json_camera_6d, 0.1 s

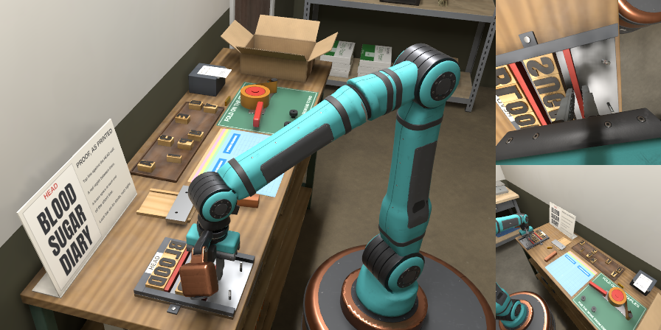R -79 249 1238, -2 82 57, 96 17 -21, 16. Camera 942, 2 -82 -57
{"arm": {"position": [-0.079, 0.249, 1.238], "rotation": [0.266, -0.545, 0.795, 0.964, 0.170, -0.207], "gripper": 0.016}}

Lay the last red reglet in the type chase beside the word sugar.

{"arm": {"position": [-0.078, 0.231, 1.224], "rotation": [0.316, -0.536, 0.782, 0.948, 0.197, -0.248], "gripper": 0.055}}
